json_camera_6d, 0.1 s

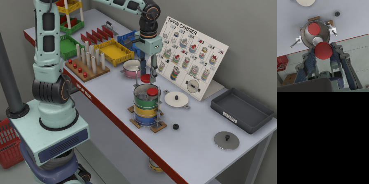R 38 -71 1258, 1 78 63, 62 49 -61, 49. Base. Camera 1011, 0 -78 -63
{"arm": {"position": [0.038, -0.071, 1.258], "rotation": [0.783, -0.396, 0.479, 0.622, 0.491, -0.610], "gripper": 0.049}, "base": [0.000, 0.000, 0.000]}

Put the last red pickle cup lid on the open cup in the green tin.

{"arm": {"position": [0.021, -0.048, 1.294], "rotation": [0.783, -0.394, 0.481, 0.621, 0.500, -0.603], "gripper": 0.040}, "base": [0.000, 0.000, 0.000]}
